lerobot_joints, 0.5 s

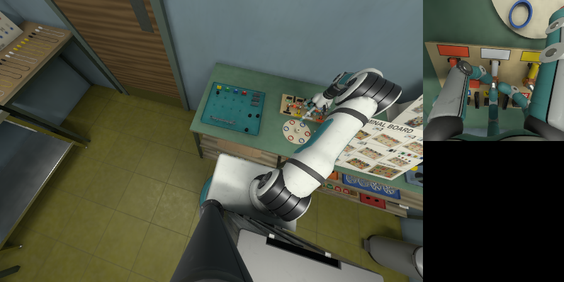R joints 24 62 66 0 52 -64, 678 -273 29, 0 0 -100, 77 64 0, 17, tips 0 -16 133, 113 -36 129, 10 13 133, -10 13 133, -111 -36 131. Torso joints 698. Base. Camera -3 201 818, 35 10 -93, 28 -96 0
{"j1.pos": 23.9, "j2.pos": 61.7, "j3.pos": 65.9, "j4.pos": 0.0, "j5.pos": 52.3, "j6.pos": -63.6, "grip.pos": 11, "thumb_x.pos": 0.0, "thumb_y.pos": -16.2, "thumb_z.pos": 132.7, "index_x.pos": 113.1, "index_y.pos": -36.3, "index_z.pos": 128.8, "middle_x.pos": 9.6, "middle_y.pos": 13.1, "middle_z.pos": 133.2, "ring_x.pos": -10.0, "ring_y.pos": 13.1, "ring_z.pos": 133.1, "little_x.pos": -110.8, "little_y.pos": -36.0, "little_z.pos": 131.1, "t1.pos": 697.8, "forward.pos": 0.0, "left.pos": 0.0, "turn_left.pos": 0.0}

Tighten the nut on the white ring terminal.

{"j1.pos": 23.9, "j2.pos": 61.7, "j3.pos": 65.9, "j4.pos": 0.0, "j5.pos": 52.3, "j6.pos": -63.6, "grip.pos": 0, "thumb_x.pos": 0.0, "thumb_y.pos": -0.7, "thumb_z.pos": 122.6, "index_x.pos": 108.1, "index_y.pos": -35.3, "index_z.pos": 132.8, "middle_x.pos": 0.5, "middle_y.pos": 0.1, "middle_z.pos": 123.2, "ring_x.pos": -0.6, "ring_y.pos": 0.5, "ring_z.pos": 123.2, "little_x.pos": -109.5, "little_y.pos": -35.9, "little_z.pos": 132.3, "t1.pos": 697.8, "forward.pos": 0.0, "left.pos": 0.1, "turn_left.pos": 0.0}
